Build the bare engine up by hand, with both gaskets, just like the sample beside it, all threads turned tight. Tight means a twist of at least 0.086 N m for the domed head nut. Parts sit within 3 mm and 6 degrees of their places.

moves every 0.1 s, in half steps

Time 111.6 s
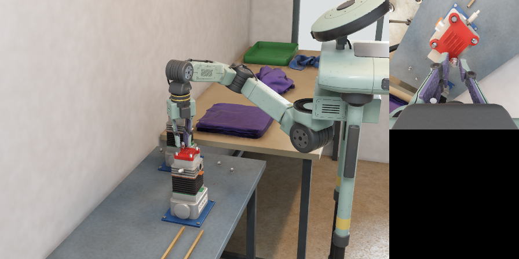C524 R483687640500600500412500453020e535655708

R500500500500388500500e503498501
R500500500500386500500e502498499
R500500500500388500500e504494500
R500500500500388500500e498504501
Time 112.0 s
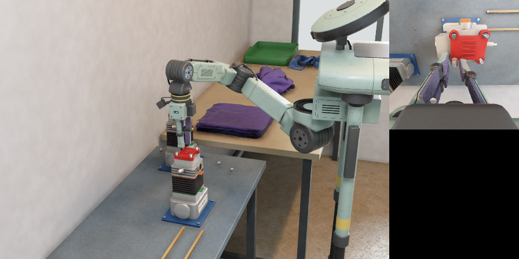C524 R483687641500600500474500403020e535655708

R500500500500388500500e500498500
R500500500500394500488e496508500
R500500500500436500500
R500500500500484500500
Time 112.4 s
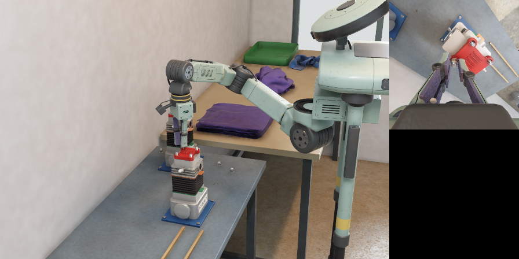C524 R483687640500600500541500409013e534656708

R501500502500544500500e509482501
R501500502500588500500
R501500502500610500500e525456498
R501500502500614500490
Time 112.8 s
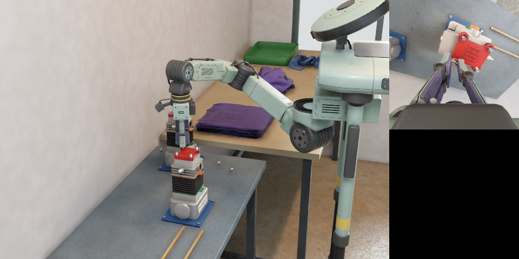C524 R483687640500600500492500400012e537651708

R501500502502614499500
R501500502501616497500e509480496
R501500502500614500500e498502501
R501500502500616500500
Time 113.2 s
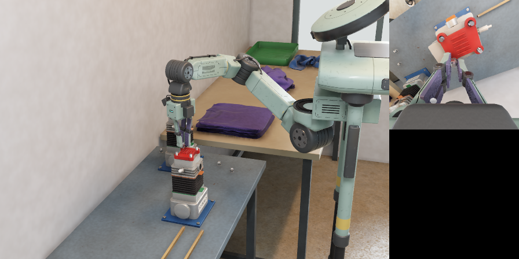C524 R482687640500600500421500438012e539647708

R501500502500612500500e502498499
R501500502500614500500e502498499
R501500502499614498500e498502501
R503500501499614498500e498504501
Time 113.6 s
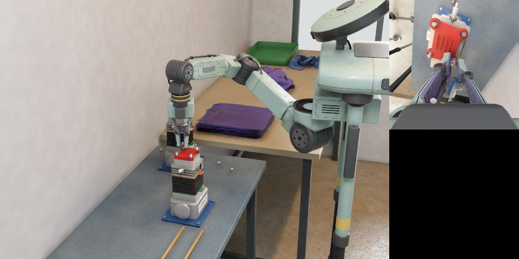C524 R482687640500600500401500515012e540646708

R503500501500614500500e500500500
R502500499502614499500e497504499
R502500499500614500500
R500500500500610500500e500498500
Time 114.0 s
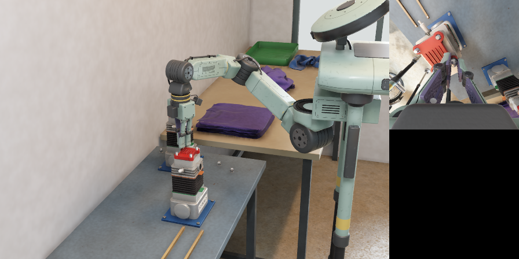C524 R483687641500600500443500582012e540646708

R500500500500612500500e500498500
R500500500499610498500e498504501
R500500500500614500500e498506501
R500500500500614500500e500500500
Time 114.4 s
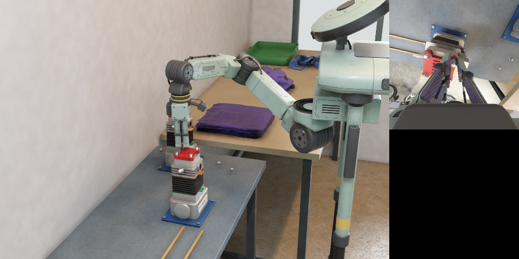C524 R483687641500600500521500598012e539647708

R500500500500612500500e498504501
R500500500500612500500
R500500500500614500500e500500500
R500500500500612500500e500500500
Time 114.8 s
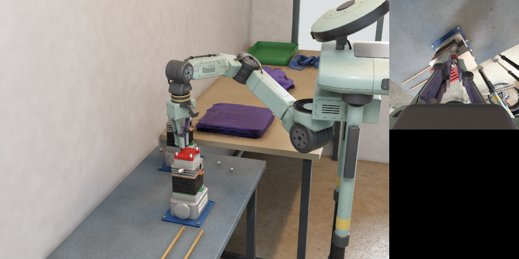C524 R483687641500600500586500552012e540646708

R498500501500612500500e498502501
R498500501500606500500
R498500501500570500500
hold
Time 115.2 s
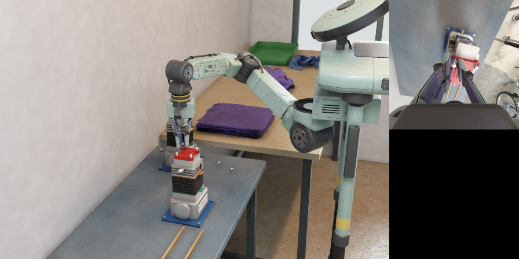C524 R483687640500600500599500485012e541644708

hold
hold
R498500501501454502510
R498500501501408502508
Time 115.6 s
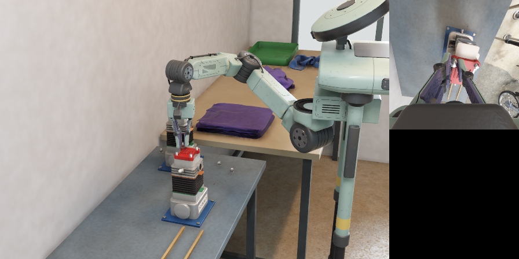C524 R483687640500600500600500494013e540646708

R498502501500388500500
R500502500500386500500e475542502
R502500499500386500500e482530499
R502500499500388500500e495508498
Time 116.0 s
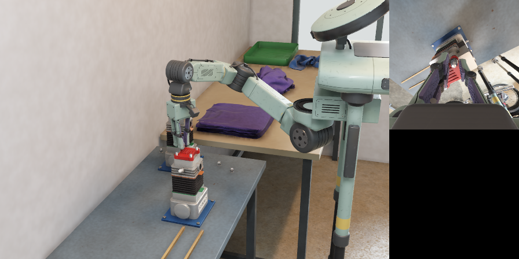C524 R483688640500600500572500569020e535655709

R500500500502388499500e494504496
R498500501500390500500e499498498
R500500500500388500500e498502501
R500500500500388500500e503498503
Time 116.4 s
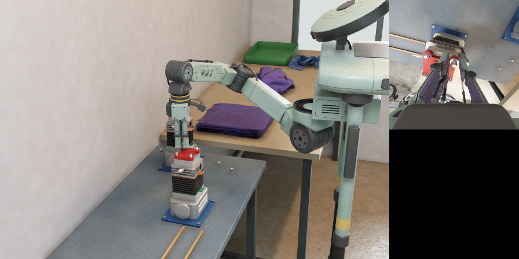C524 R483688641500600500500500600020e535655709

R500500500500386500500e497504499
R500500500500388500500e500500500
R500500500500388500500e504492500
R500500500500386500500e503496501
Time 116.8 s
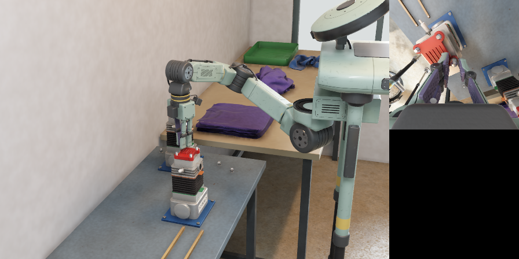C524 R483687641500600500427500568020e535655709

R500500500500386500500e503498501
R500500500500388500500e501502502
R500500500500386500500e500500500
R500500500500386500500e498504501
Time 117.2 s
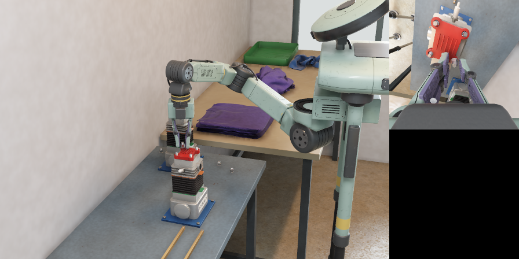C524 R483688641500600500400500492020e535655709

R500500500500388500500e500500500
R500500500500390500500e498504501
R500500500500388500500e500500500
R500500500500384500500e500502500
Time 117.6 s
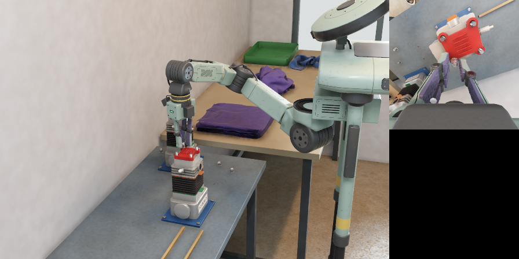C524 R483687641500600500437500422020e535655709

R500500500500388500500e504492500
R500500500500388500500e500500500
R500500500500386500500e503496501
R500500500500394500488e498506501
